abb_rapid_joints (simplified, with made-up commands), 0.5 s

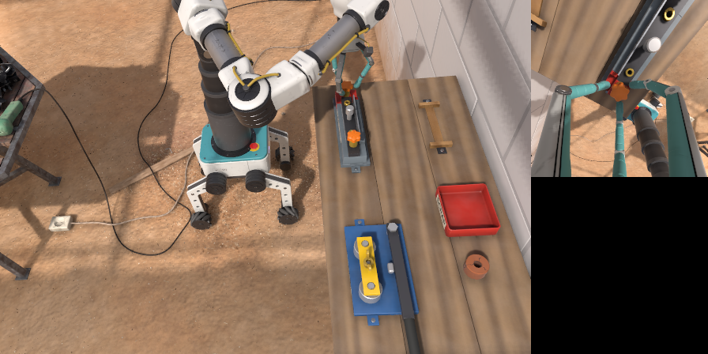R joints 63 69 -50 113 -96 105 38, 434 -310 940, 0 0 -100, -100 -3 0, 43, tips 0 -28 200, 24 14 199, -24 14 199. Torso joints 323. Base. Camera 294 -1316 1865, -8 60 -80, 99 0 -11
MoveAbsJ [63.0,68.8,-49.8,113.2,-95.8,104.5,38.1], v10, fine, tool0;
g_MoveTo 42.6;
Set_thumb [0.0,-27.5,199.7];
Set_index [24.2,14.3,199.2];
Set_middle [-23.7,14.0,199.1];
Set_torso [323.0];
Set_base [0.0,0.0,0.0];

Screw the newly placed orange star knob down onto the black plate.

MoveAbsJ [62.9,68.9,-49.7,113.0,-95.6,104.5,23.9], v10, fine, tool0;
g_MoveTo 31.3;
Set_thumb [0.0,-22.2,199.9];
Set_index [22.0,12.1,199.3];
Set_middle [-17.9,10.3,200.1];
